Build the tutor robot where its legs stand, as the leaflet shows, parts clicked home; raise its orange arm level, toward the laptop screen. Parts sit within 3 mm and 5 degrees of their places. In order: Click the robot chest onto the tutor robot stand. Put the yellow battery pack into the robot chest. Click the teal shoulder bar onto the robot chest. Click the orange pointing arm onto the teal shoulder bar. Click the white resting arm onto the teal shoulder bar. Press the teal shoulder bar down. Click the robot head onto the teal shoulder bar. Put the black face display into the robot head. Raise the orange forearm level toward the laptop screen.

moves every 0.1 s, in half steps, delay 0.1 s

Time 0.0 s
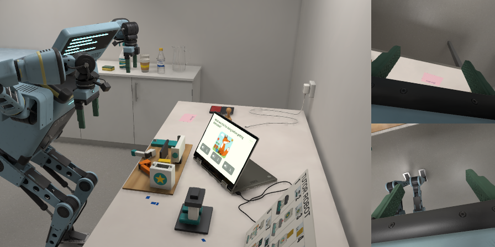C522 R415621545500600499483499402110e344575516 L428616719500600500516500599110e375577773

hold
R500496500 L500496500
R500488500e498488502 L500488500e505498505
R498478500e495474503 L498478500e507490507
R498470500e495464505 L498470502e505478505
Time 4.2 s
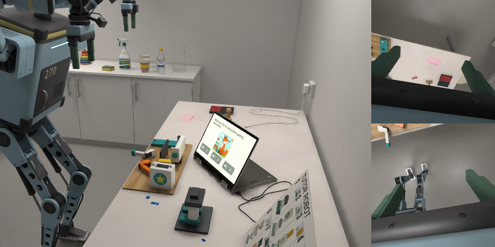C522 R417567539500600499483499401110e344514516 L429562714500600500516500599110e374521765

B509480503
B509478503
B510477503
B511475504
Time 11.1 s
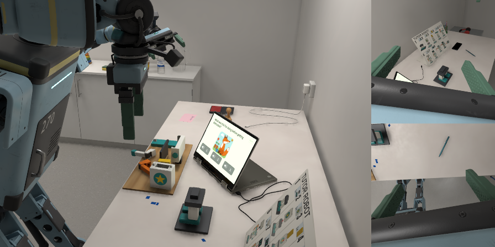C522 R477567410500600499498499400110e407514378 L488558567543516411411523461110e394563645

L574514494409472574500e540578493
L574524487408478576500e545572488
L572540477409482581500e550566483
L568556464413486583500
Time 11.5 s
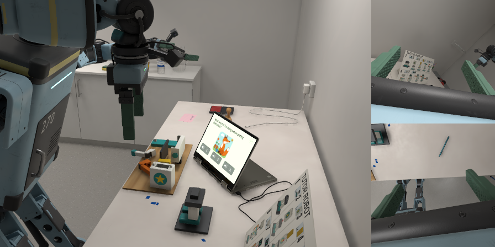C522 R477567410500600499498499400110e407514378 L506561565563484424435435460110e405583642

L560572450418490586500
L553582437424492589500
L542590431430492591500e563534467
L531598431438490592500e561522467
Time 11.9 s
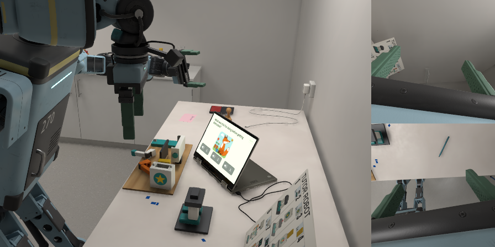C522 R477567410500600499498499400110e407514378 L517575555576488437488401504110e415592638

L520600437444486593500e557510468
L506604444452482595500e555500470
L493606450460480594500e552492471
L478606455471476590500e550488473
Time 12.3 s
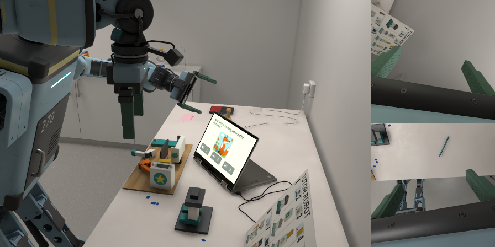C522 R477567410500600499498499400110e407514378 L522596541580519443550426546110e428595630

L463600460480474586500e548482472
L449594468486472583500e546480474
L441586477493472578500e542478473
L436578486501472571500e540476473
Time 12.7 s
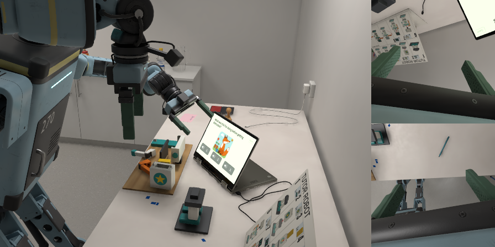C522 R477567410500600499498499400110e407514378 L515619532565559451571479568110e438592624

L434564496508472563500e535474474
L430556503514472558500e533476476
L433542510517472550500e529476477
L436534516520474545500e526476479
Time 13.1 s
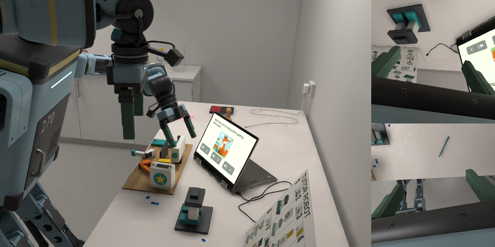C522 R477567410500600499498499400110e407514378 L500634531538586466557507582110e446587619

L444524518521478539500e524476480
L449518521520480532500e520480481
L455512520519482526500e515482485
L462508519518484522500e515484485
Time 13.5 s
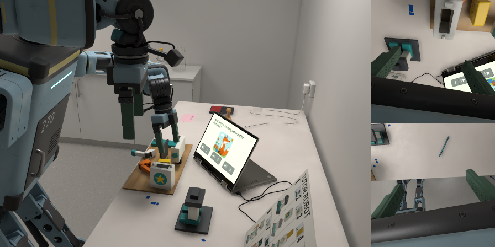C522 R477567410500600499498499400110e407514378 L486640536513598487536507593110e452581614

L470504517515488517500e512486488
L477502514512492514500e507490493
L484498509508494510500e505492495
L491500506505496505500e503496496
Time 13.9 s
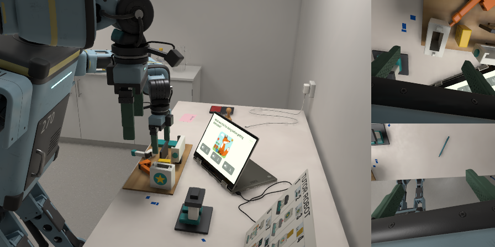C522 R477566410500600499498499400110e407514378 L480641539501600498528501596110e454579612

hold
hold
hold
L500520498
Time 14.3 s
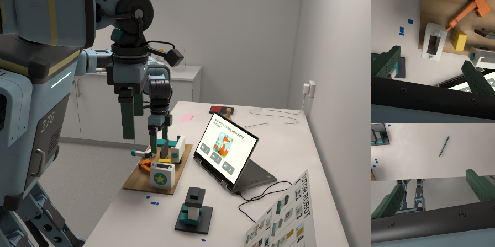C522 R477567410500600499498499400110e407514378 L479641540500600500526500596110e454579612

L500540498500500500470
L498554500
L500558498
L498550498
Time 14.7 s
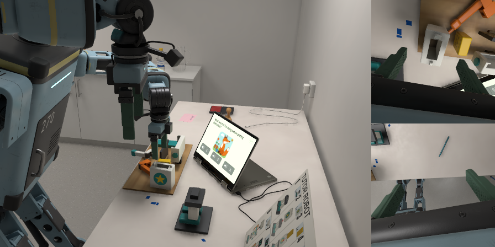C522 R477567410500600499498499400110e407514378 L479650540500600500526500596082e454583611

L498534500
L500516500
hold
hold
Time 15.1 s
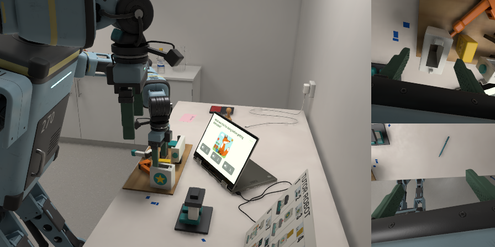C522 R477567410500600499498499400110e407514378 L479656539500600500526500596080e453587610

hold
L508512501
L516526503
L514538503e503510493
L507542503500500498500
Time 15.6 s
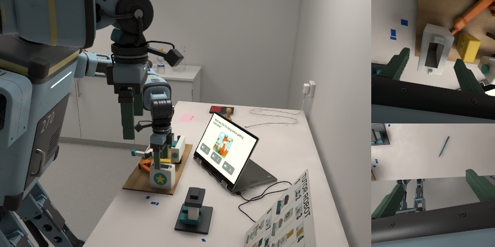C522 R477567410500600499498499400110e407514378 L481660540500600500526500596080e454588610

L504542503
L500542500
L500534500500500500500
L498524500
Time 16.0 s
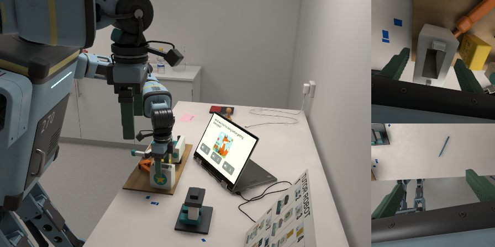C522 R477567410500600499498499400110e407514378 L482669540500600500526500596080e454592608

L500512500
L500504500500500500460
L500500500500500500460
L500500500500500500460
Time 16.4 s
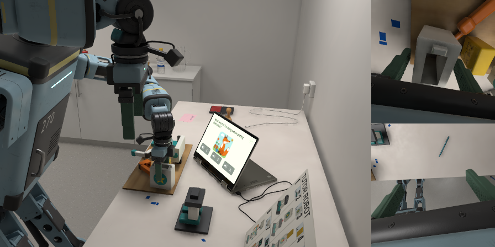C522 R477567410500600499498499400110e407514378 L482672540500600500526500596062e454594607

L500500500500500500460
L500500500500500500490
L500500500500500500490
L500496500500500500490
L500482500
L502462500
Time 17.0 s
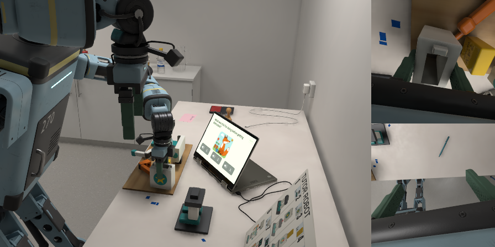C522 R477567410500600499498499400110e407514378 L482672540500600500526500596054e454594607

L503442494500504500500
L509428487500512500500e513462496
L518426469500530500500e524458478
L530430449500548500500
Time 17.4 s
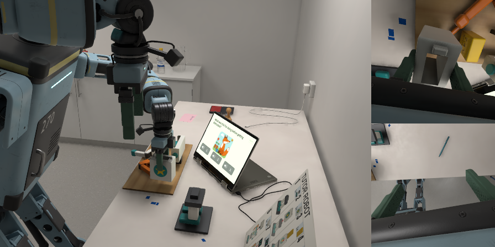C522 R477567410500600499498499400110e407514378 L483660539501600500530500595054e455588608

L534438439500556500500
L534444439500558500500
L536448438500558500500
L539454436500558500500
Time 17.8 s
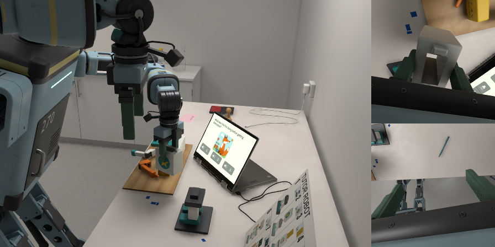C522 R477567410500600499498499400110e407514378 L491645525500600500569500572054e464580595

L539468432500560500500
L540478428500560498500e524484425
L540490426500558500500e522490419
L545496425498558500500e516496416
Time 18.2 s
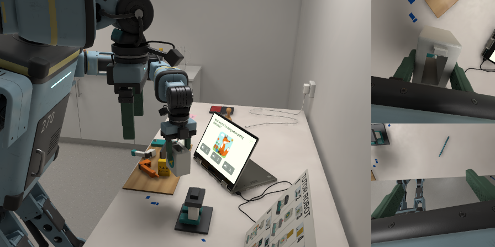C522 R477567410500600499498499400110e407514378 L498639512500600501592500540054e468577582

L542500427498556500500
L540502430498554498500
L531510443500546498500
L526514458500534498500
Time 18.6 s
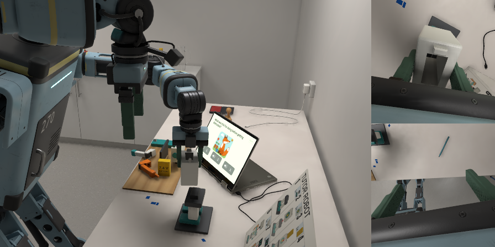C522 R477567410500600499498499400110e407514378 L507638496500600500600500498054e471577563

L517520477500520498500
L506522491
L500514498498502500500
L500504500
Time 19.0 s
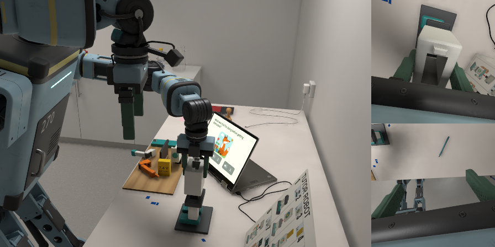C522 R477567410500600499498499400110e407514378 L511642490501600501598499481054e470580554

L500500500500500500500
L500500500
hold
L501502504
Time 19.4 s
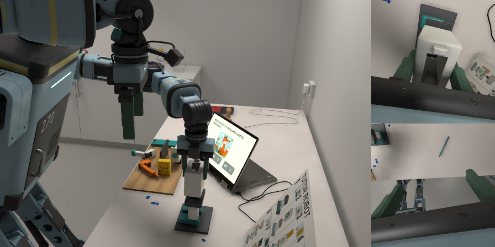C522 R477567410500600499498499400110e407514378 L511643490501600500598499481054e470580554

L503506507
L505508507
L503510505
L502510502
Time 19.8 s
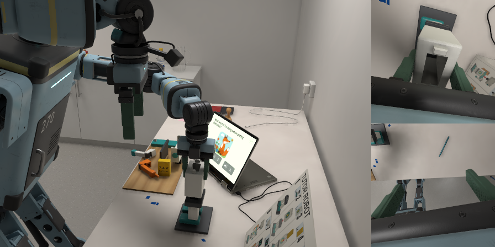C522 R477567410500600499498499400110e407514378 L512644491501600500598499481054e470581555

L500510500
L500510500
L500510500
L500510500
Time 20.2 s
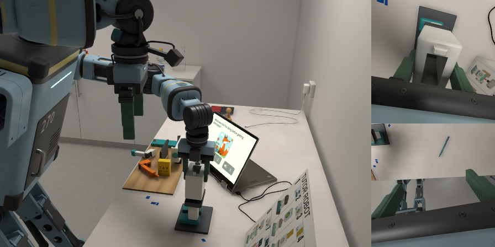C522 R477567410500600499498499400110e407514378 L512646491501600500598499481054e470582555

L500510500
L500510500
L500510500
L500514500
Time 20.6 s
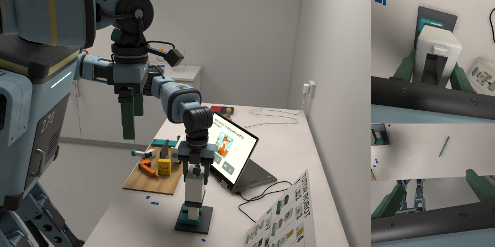C522 R477567410500600499498499400110e407514378 L512648491501600500598499481054e470583555

L500518500500500500500
L500522500
L500528500
L500532502
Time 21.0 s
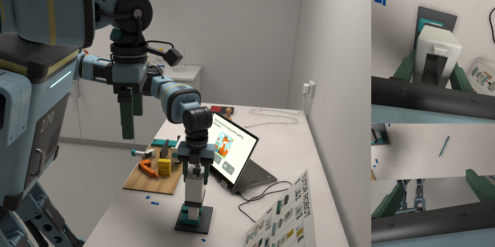C522 R476567410500600499498499400110e407514378 L512649491501600500598499481054e470584554

L500532500
L500534500
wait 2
L500524500
L500514500
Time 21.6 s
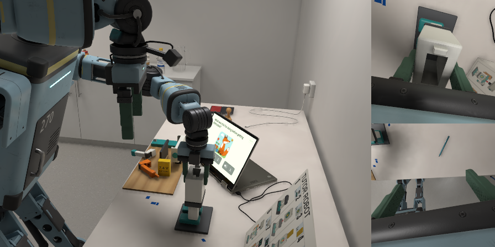C522 R476567410500600499498499400110e407514378 L512649491501600500598499481054e470584554

L500506500e502496502
L500502500500500500516
L500500500
hold
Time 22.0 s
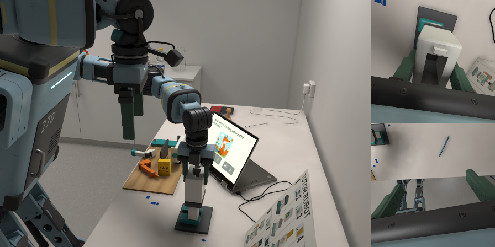C522 R477567410500600499498499400110e407514378 L512649491501600500598499481068e470583555

hold
L500498500
L500482500
L500462500
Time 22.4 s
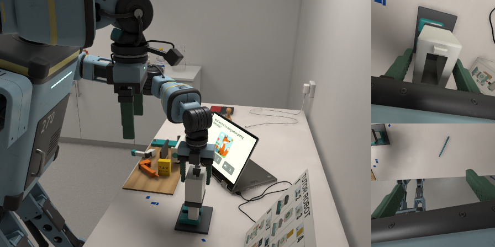C522 R477566410500600499498499400110e407514378 L512649491501600500598499481070e470583555

L500440502
L497426507500506500500
L485428538500524502500e505456550
L472446570500542502500
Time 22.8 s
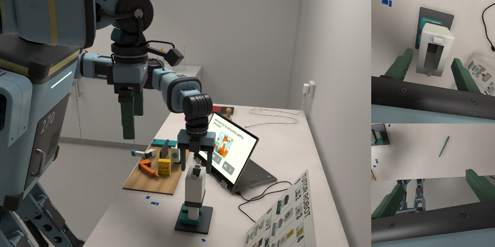C522 R477566410500600499498499400110e407514378 L512636492502600500598499479070e471577557

L464476591500554500500
L459504600500560500500
L456522602502564502500
L456532602502564502491e470510602
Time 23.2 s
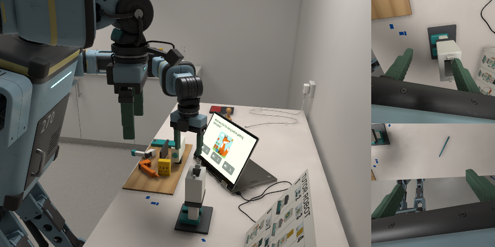C522 R477567410500600499498499400110e407514378 L504630510502600500583499445070e469573579

L457538600502564502500e463508599
L457536600500564502486e457510596
L457536600500564502500
L457538600502562502500
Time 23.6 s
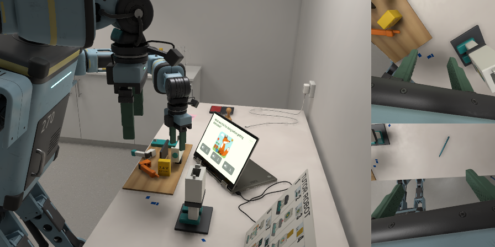C522 R477567410500600499498499400110e407514378 L494638534501600500542500409052e459576606

L459534596502560500500
L461534590500558502500
L468538571500546502500
L478544551500532500500
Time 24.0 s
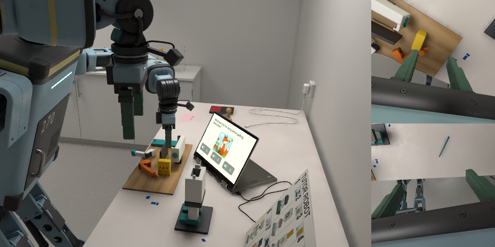C522 R477566410500600499498499400110e407514378 L486644552500600500504500400052e449577618

L489540528500518500500
L496530511e495504503
L497516504502502500500
hold
